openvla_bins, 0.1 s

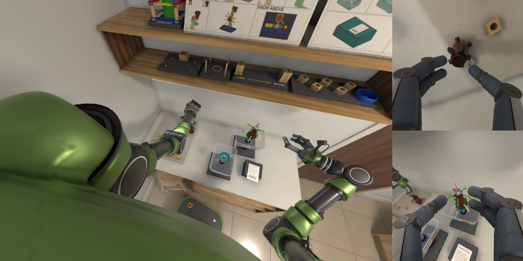R 466 41 647, -19 -58 79, 98 -7 18, 32, tips 0 -25 145, 12 24 147, -12 24 147. L -45 -66 1090, 5 61 79, -60 -61 51, 33, tips 0 26 145, 12 -24 147, -12 -24 147. Base. Camera 1019, 0 -55 -84

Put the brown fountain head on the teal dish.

128 128 128 128 128 128 66 128 128 128 128 128 128 128 128 128 128 128 128 128 128 128 67 128 128 128 128 128 128 128 128 128 128 128 128
